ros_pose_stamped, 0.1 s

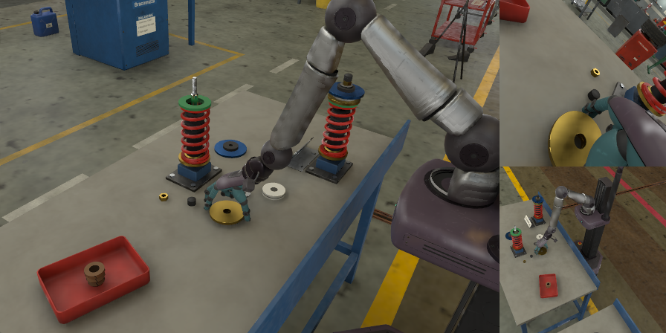R 565 104 756, 0 0 -100, 98 18 0, 96, tips 15 -13 123, 23 106 124, 6 106 125, -10 40 66, -22 39 60. Base. Camera 65 869 1502, 42 -72 -55, -84 -54 7
pose: {position: {x: 0.5647, y: 0.1040, z: 0.7564}, orientation: {x: -0.642, y: -0.767, z: 0.000, w: 0.001}}
gripper: {position: 0.0960}
thumb: {thumb_x: 0.0153, thumb_y: -0.0125, thumb_z: 0.1226}
index: {index_x: 0.0234, index_y: 0.1058, index_z: 0.1242}
middle: {middle_x: 0.0065, middle_y: 0.1061, middle_z: 0.1251}
ring: {ring_x: -0.0102, ring_y: 0.0400, ring_z: 0.0659}
little: {little_x: -0.0217, little_y: 0.0387, little_z: 0.0597}
base: {forward: 0.0000, left: 0.0000, turn_left: 0.000}

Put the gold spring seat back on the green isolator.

pose: {position: {x: 0.5648, y: 0.1040, z: 0.7559}, orientation: {x: -0.642, y: -0.767, z: 0.000, w: 0.001}}
thumb: {thumb_x: 0.0153, thumb_y: -0.0071, thumb_z: 0.1236}
index: {index_x: 0.0234, index_y: 0.1018, index_z: 0.1247}
middle: {middle_x: 0.0065, middle_y: 0.1032, middle_z: 0.1251}
ring: {ring_x: -0.0103, ring_y: 0.0407, ring_z: 0.0653}
little: {little_x: -0.0214, little_y: 0.0387, little_z: 0.0598}
base: {forward: -0.0001, left: 0.0001, turn_left: 0.000}
